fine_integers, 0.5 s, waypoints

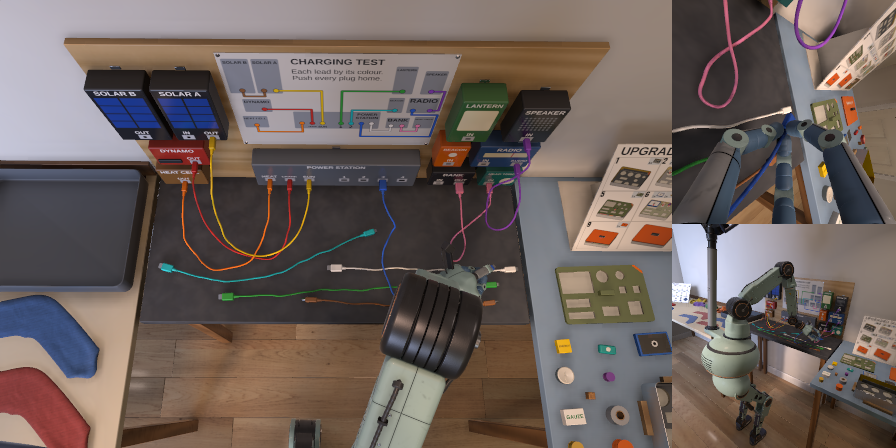R 479 -281 841, 49 -67 -56, -55 -73 39, 4, tips 0 -9 146, 10 6 148, -9 5 146. Base. Camera 178 31 1877, 35 2 -94, 9 -100 1
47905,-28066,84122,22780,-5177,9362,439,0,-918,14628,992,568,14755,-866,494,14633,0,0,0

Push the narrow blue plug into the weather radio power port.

51603,-22885,89494,23685,-1106,11673,0,0,-168,14228,-314,-235,13952,186,-107,14030,-2,0,0
